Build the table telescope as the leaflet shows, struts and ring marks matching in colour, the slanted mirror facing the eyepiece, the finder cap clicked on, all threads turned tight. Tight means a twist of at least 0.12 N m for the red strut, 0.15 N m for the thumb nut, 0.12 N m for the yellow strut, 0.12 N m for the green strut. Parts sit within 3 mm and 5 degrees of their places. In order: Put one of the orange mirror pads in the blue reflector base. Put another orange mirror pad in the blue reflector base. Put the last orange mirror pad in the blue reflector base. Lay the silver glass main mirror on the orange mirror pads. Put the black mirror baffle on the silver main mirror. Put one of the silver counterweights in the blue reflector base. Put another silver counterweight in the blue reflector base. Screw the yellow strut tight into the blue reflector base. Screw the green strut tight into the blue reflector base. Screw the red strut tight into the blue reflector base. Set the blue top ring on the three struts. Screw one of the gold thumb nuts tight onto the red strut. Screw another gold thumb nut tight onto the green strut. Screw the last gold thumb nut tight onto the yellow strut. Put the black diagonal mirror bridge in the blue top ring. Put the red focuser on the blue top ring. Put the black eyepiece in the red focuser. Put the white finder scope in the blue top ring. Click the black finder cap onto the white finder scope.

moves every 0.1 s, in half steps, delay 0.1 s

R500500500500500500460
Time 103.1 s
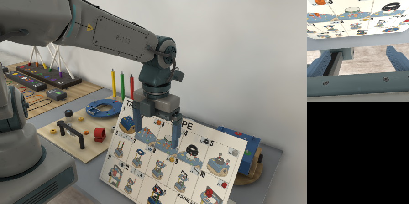C527 R502595376501600501581500441110e440508319

R486492507500500500460
R464478519500500500460
R443464535500500500469
R426456547
R420456557e457468518
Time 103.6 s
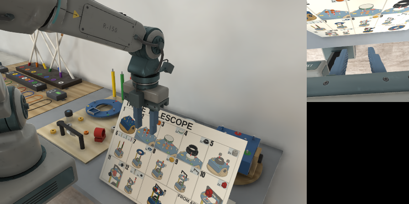C527 R494589381501600501581500441039e435504321

R415460563500498500500e464474519
R415468569e473476522
R417476573e481476528
R418482577e491476535
R419488580500498503500e497476543
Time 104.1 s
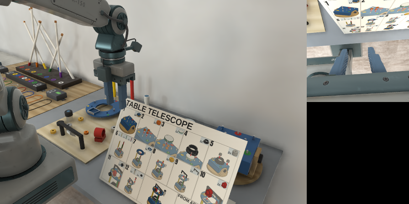C527 R472581399501600500581499442039e426497327

R422496583e503474551
R425506585e504472562
R426514587e502468574
R428522588e498466587
R433532588e491466601
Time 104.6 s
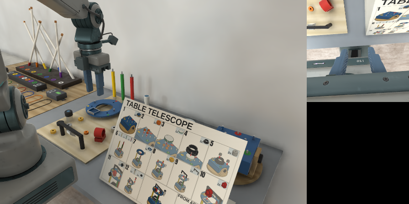C527 R452581421500600500582500442039e426489342

R439540587e476466615
R444546584501498501500e457470625
R450552578
R456554571
R465552560e373502644
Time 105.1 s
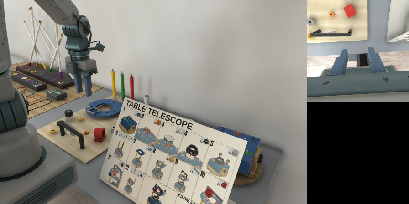C527 R436594442499600499582500443039e416481373

R472552556e391518630
R476562554501500499500
R478576558501498499500
R477590560
R481598555
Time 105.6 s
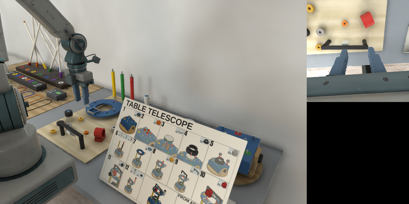C527 R429611457501600499583499444039e391486409

R486600549
R490598542501498501500e506560596
R494588534e511556582
R496572526e515546561
R500548516e515530537
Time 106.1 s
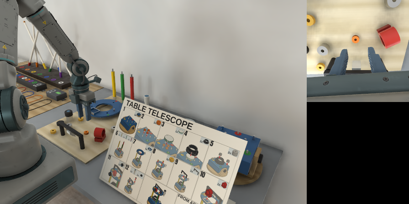C527 R426636468500600499583499445039e389502436

R500522506
R500504503
hold
hold
hold
R500518497
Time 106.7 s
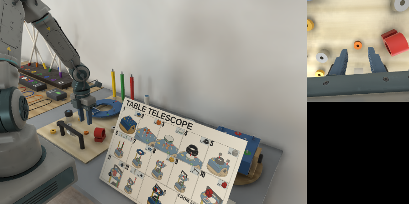C527 R426640469500600500583500445039e391506441

R497540495
R496552496
R497552497503500500500
R499544499
R501536499
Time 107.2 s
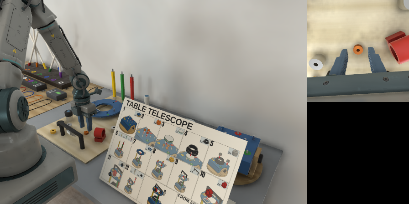C527 R425650469500600500583500445039e397511447

R500520500
hold
hold
R500502500500500500477
hold
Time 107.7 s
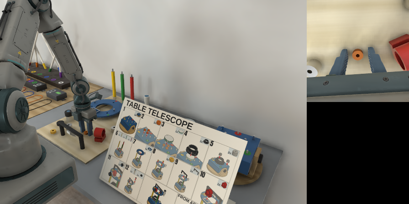C527 R425654468500600501583500445039e401514449

hold
hold
R499498501
R501476501
R507446501
R520420499e462456456
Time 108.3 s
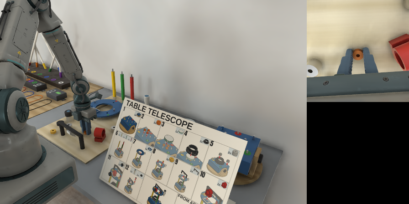C527 R425653469500600501583500445020e399512448

R535408496e470452449
R555412490e493456451
R571420483
R585432479
R592440477
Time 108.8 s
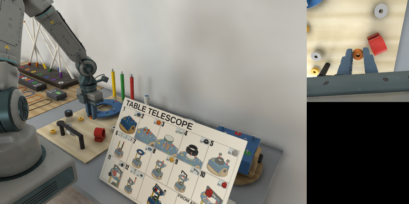C527 R436631467500600501583501445020e396501436

R595450474
R597456471
R602462470e544498496
R602468470e547504501
R602472470e551508502
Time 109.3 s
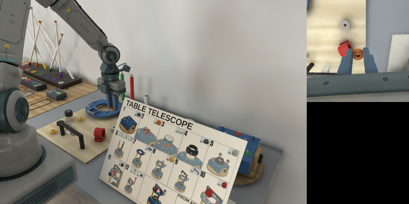C527 R461618460500600501583500445020e407496430

R603474468500500500500e555510504
R606478465e558514506
R606482465
R604484467
R604486464
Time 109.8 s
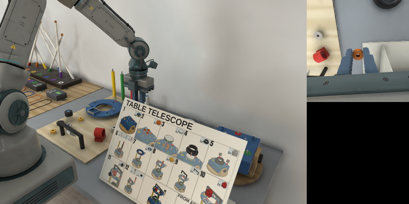C527 R489611451500600501583501445020e422499431

R604488464
R604492464e570534503
R605494462e571538504
R604496461e575540497
R604496461e577542491
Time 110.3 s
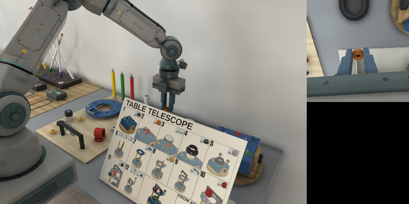C527 R516608441500600501583500445020e440507432

R604500458
R604502458
R602506457
R601508455
R598512453
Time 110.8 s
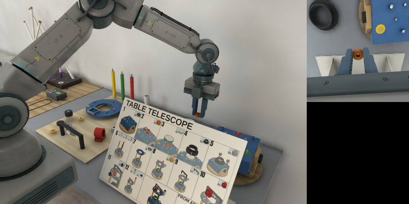C527 R544608430500600500583500445020e461520427

R589518451e574568461
R578522451e566566462
R552524456
R529522464
R510514480
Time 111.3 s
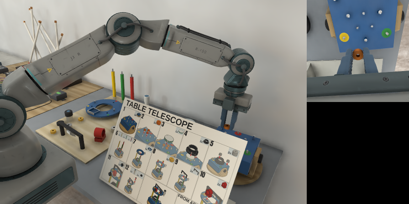C527 R565613417500600501583500445020e479536417

R502506494500500500500
hold
hold
B501500500
B510500500
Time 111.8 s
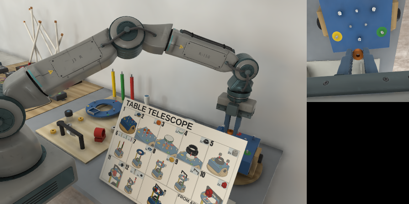C527 R567615415500600501583500445020e481537415

B525500500
B539500499
B543500499
B536500499
B520500500
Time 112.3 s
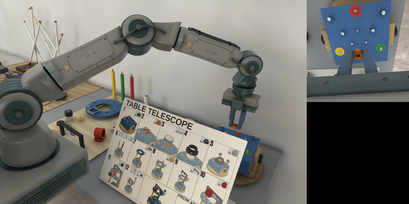C527 R575615426500600501583500445020e489537426

hold
hold
R498498499
hold
hold
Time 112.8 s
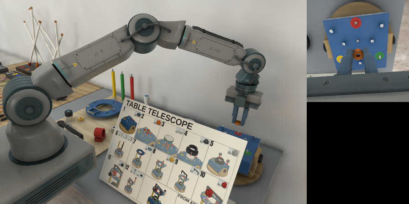C527 R578615429500600501583500445020e492537430

hold
R500518500
R500536500
R500542500
R500536500
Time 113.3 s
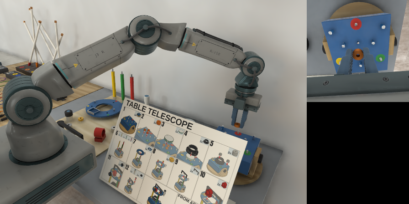C527 R578619430500600501583500445020e493539430

R500522500
R500508500
R500500500
hold
hold
R500504500
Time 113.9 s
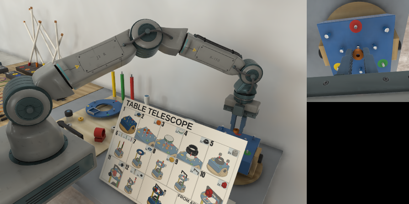C527 R578624430500600501583500445020e493541431

R498508499
R498512499
R500512500
R500510500
R500510500
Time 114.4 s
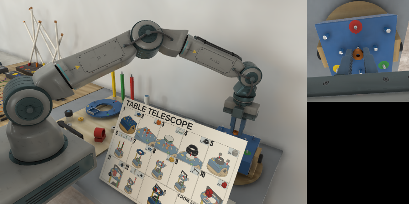C527 R578626430500600501583500445020e494542431

R500512500
R500512500
R500510500
R500510500
R500510500
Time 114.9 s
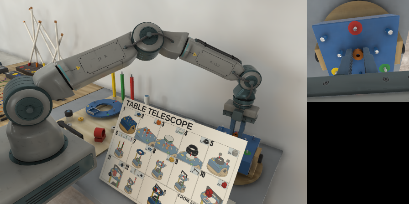C527 R578629430500600501583500445020e494543431

R500510500
R500508500
R500508500
R500508500
R500508500
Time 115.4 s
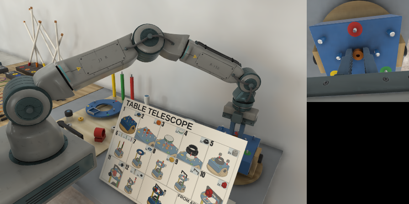C527 R578631430500600501583500445020e495544431

hold
R498502499
hold
hold
R500500500500500500513
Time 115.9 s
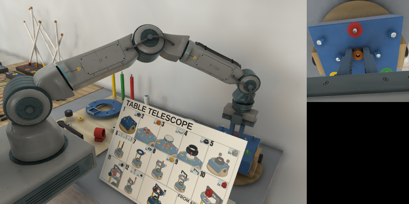C527 R578632430500600501583500445020e495545431

hold
hold
hold
R499496502
R497474503
R489450506
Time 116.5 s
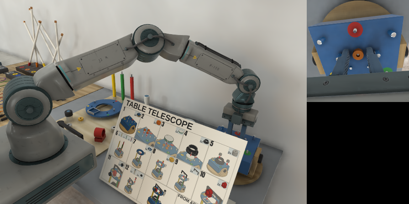C527 R578632430500600501583500445033e495545431

R460448524e461448529
R429466544
R410486560
R406496561
R405504560
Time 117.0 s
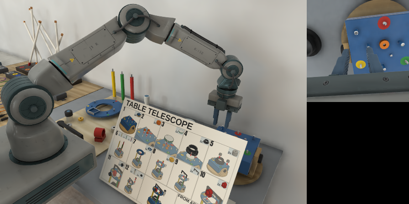C527 R563623440501600501583500445033e484531439

R405510560500498500500e429460544
R405512560
R406514561
R406514561
R406516561
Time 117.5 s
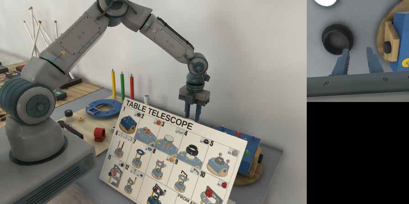C527 R538626456501600501584500445033e465520449

R406518561e436484534
R406520561
R406520561499498502500
R407520560
R407522560
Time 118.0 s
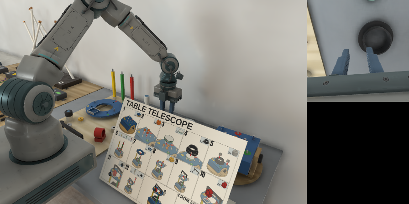C527 R513631472500600501584500446033e449515457

R406524561500500500500e435500525
R405524560
R406524558
R409524558
R410526560500498500500
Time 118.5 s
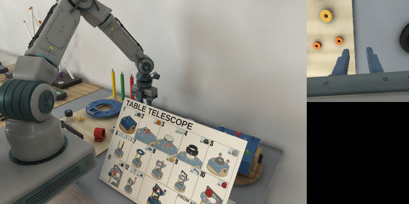C527 R488637488500600501584500446033e433515463

R413528557e441518525
R421528550
R439526539
R459522528
R480514514
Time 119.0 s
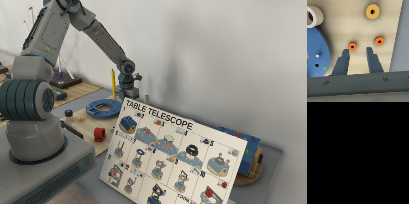C527 R468644501501600501585500447033e419520469

hold
hold
hold
hold
R498520499500500500506
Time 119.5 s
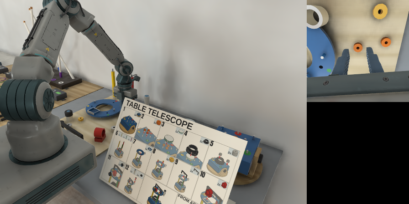C527 R466645502500600501585500447033e418521470

R498538496
R500544497499500502500
R500536500
R500520500
R500506500
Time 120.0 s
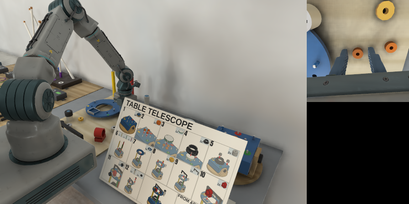C527 R466654501500600500585500447039e421526473

hold
hold
R500500500500500500473
hold
hold
hold
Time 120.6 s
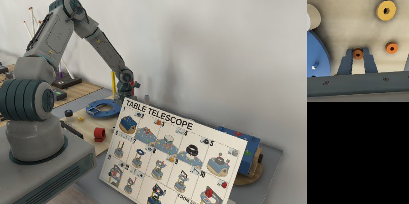C527 R466654502500600500585500447020e421526473

R505488497
R514468491500500500492
R532456475e506472481
R555458458
R575464446
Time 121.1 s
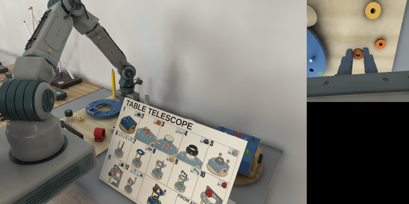C527 R471648498500600501585500447020e422522470

R583466440
R585468437
R585470436e551486476
R585472436e550490477
R584474438e551492476
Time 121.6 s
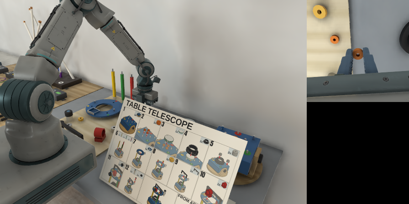C527 R493639482500600501585501447020e435516463

R587474438e554494475
R587476438e554498475
R585476436e554500473
R585478436e554504473
R585478436e554506473
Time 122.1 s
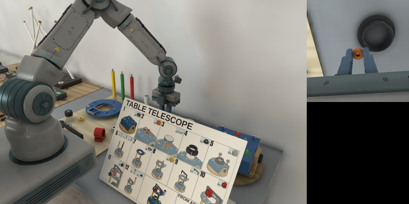C527 R515633465500600500585500447020e449515457

R587478438e556510472
R587480438e558514471
R588480436e556518470
R587482438e557520468
R585482436e559522467
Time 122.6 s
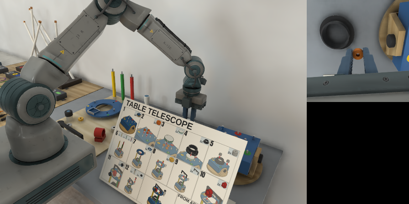C527 R538627449500600500585500447020e464519449

R585484436e559526464
R588486436e560534462
R588488436
R588490436
R584496438
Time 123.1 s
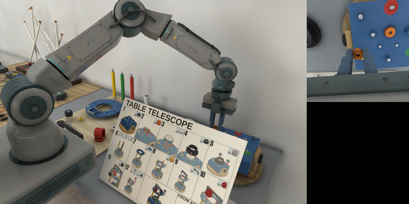C527 R561623432500600500585500447020e480527439

R579504444
R561516455
R537528474
R515526489
R504514498
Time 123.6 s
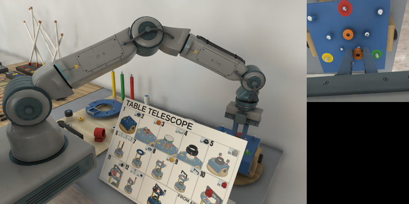C527 R577627420500600500584500447020e494539427

hold
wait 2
R500500500
R500504500
R500508500
R500510500
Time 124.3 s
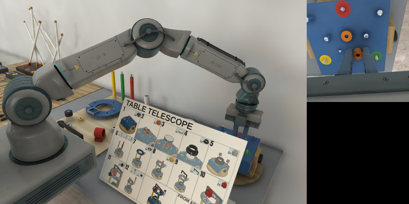C527 R577628420500600500585500447020e495540427

R500508500
R500508500
R500508500
R500508500e499508507
R500508500
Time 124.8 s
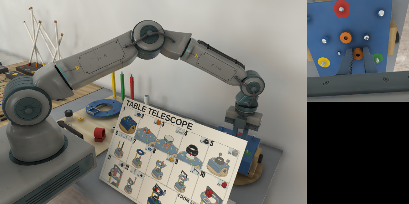C527 R577631420500600500585500447020e495541427

R499510502
hold
R498504499
hold
R500500500
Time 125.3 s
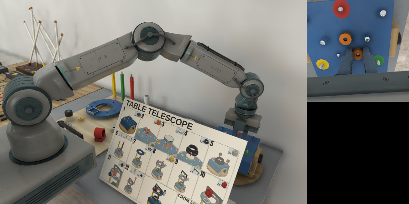C527 R577632420500600500585500447020e495543428

hold
R500500500500500500520
hold
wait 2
R499486502
R496460505
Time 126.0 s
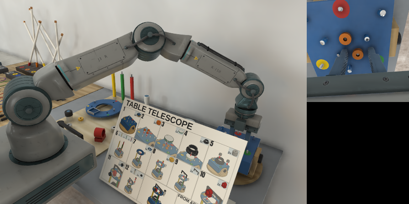C527 R577632420500600500585500447040e495543428

R477448517
R446456540
R422476559
R412492569e431444557
R409504570e433456555
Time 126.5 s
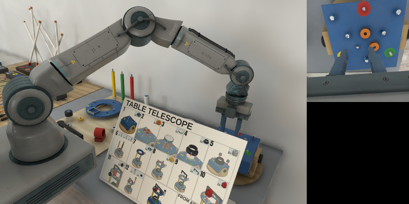C527 R567623428501600500585500447040e486531434

R409510570e434462548
R409512569e436466542
R411514568e436470539
R411518568500502500500
R409520569
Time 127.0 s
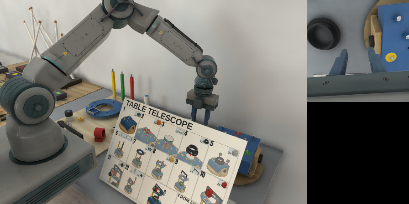C527 R544626446501600500585500447040e469520447

R409520569
R411520568
R414522568e441494533
R411524568e440498535
R411526568e443500532
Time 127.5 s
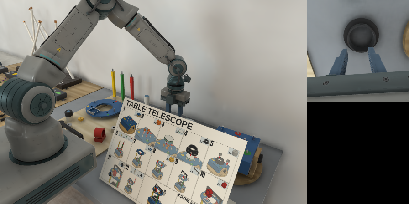C527 R520631464501600500584500446040e453516455

R411526568e444502528
R412526567e444506528
R414528568e445510529
R416530565e448512529
R420530560e449516527
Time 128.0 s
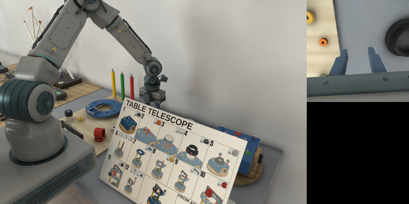C527 R497638482501600500584500446040e438517463

R434528551
R451526537
R472520523
R488508511
hold
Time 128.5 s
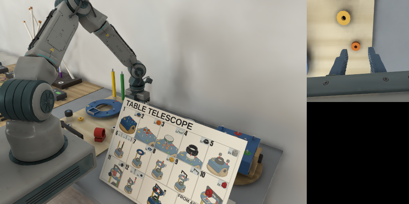C527 R481645494500600500584500446040e428521468

hold
R500500500
R500510500
R500528500502498501500
R500540500
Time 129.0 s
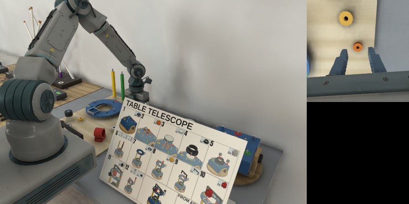C527 R481646495500600501584500446040e429522469

R500540500
R500528500
R500514500
hold
R498500499
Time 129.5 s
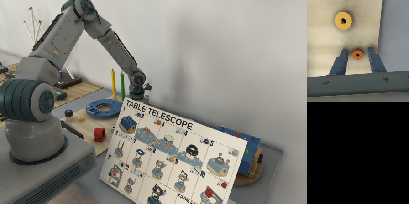C527 R481654495500600501585501447040e432526471

hold
R500500500500500500473
hold
hold
hold
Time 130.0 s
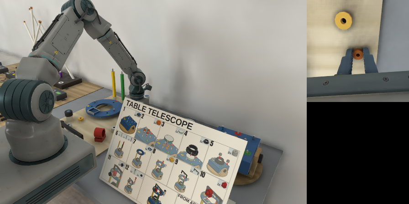C527 R481654495500600501585501447020e432526471

R504488495
R512468489500500500492
R530454478e502472483
R553452458e520474477
R570458447
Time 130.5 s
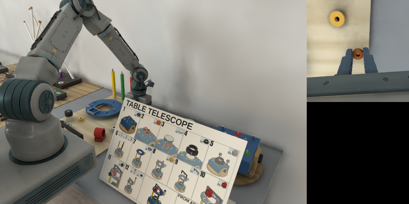C527 R485647491500600501585501447020e432523469

R578462438
R581464435
R581466435
R582468437e545492473
R582470437e545498476
